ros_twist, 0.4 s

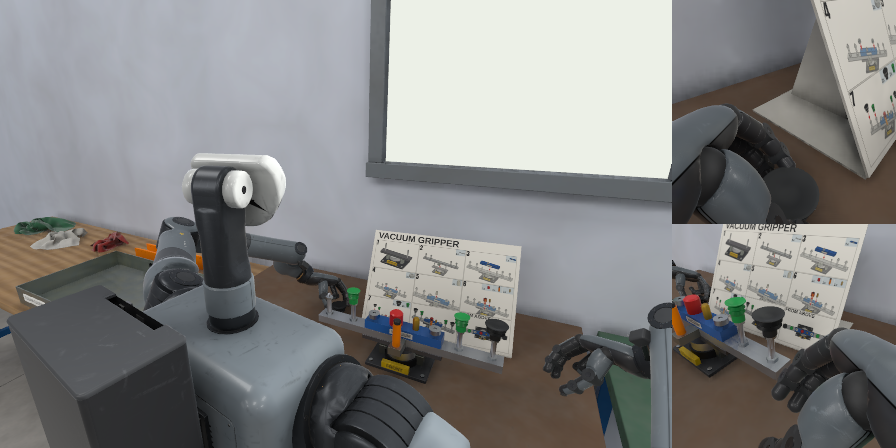R 474 -376 163, -30 53 -79, 87 50 1, 33, tips 16 22 123, 26 71 125, 6 71 124, -13 40 66. L 621 237 31, -14 -58 -80, -97 26 -2, 40, tips 17 -16 124, 26 -74 124, 6 -71 125, -13 -40 67. Base. Camera -212 -370 648, 76 56 -31, 59 -81 -1

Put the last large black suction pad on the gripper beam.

right_twist: {linear: {x: 0.000, y: 0.000, z: 0.000}, angular: {x: 0.00, y: 0.00, z: 0.00}}
right_gripper: {position: 0.033}
right_thumb: {thumb_x: 0.000, thumb_y: 0.000, thumb_z: 0.000}
right_index: {index_x: 0.000, index_y: 0.000, index_z: 0.000}
right_middle: {middle_x: 0.000, middle_y: 0.000, middle_z: 0.000}
right_ring: {ring_x: 0.000, ring_y: 0.000, ring_z: 0.000}
left_twist: {linear: {x: 0.000, y: 0.000, z: 0.000}, angular: {x: 0.00, y: 0.00, z: 0.00}}
left_gripper: {position: 0.022}
left_thumb: {thumb_x: 0.002, thumb_y: -0.035, thumb_z: -0.008}
left_index: {index_x: -0.001, index_y: 0.022, index_z: -0.003}
left_middle: {middle_x: 0.000, middle_y: 0.021, middle_z: -0.005}
left_ring: {ring_x: 0.000, ring_y: 0.000, ring_z: -0.009}
cmd_vel: {linear: {x: 0.000, y: 0.000}, angular: {z: 0.000}}
